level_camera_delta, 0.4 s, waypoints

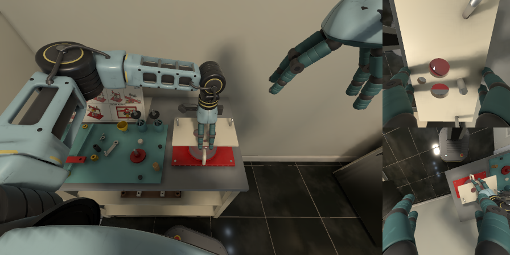R 219 164 221, 0 100 0, -95 0 30, 112, tips 19 -66 131, 19 66 131, -19 66 131, -19 -66 131. L 50 446 343, -1 100 0, 1 0 100, 112, tips 19 70 128, 19 -70 128, -19 -70 129, -19 70 128. Base. Camera 584, 0 78 63, 100 0 0

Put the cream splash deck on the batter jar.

R500500500i500500500m500500500 L500515500500500500497t500477506i500534507m500539507r500462507 B500500500
